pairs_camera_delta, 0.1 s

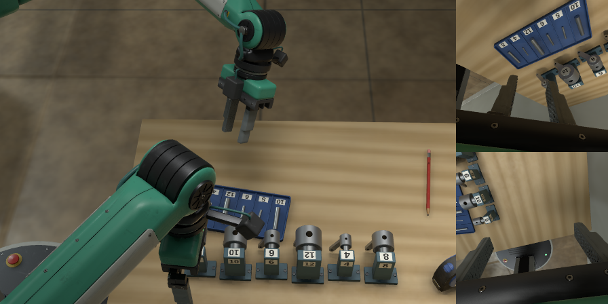R -51 160 922, 5 62 78, -14 78 -61, 110. L 15 -41 1264, -21 87 44, 62 47 -63, 39. Camera 1137, -5 -62 -78

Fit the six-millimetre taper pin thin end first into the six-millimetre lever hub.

R: position x=+0 y=+0 z=+0 | L: position x=+5 y=+21 z=+7 rotation rx=-3.5 ry=-7.7 rz=-3.2 grip=-9
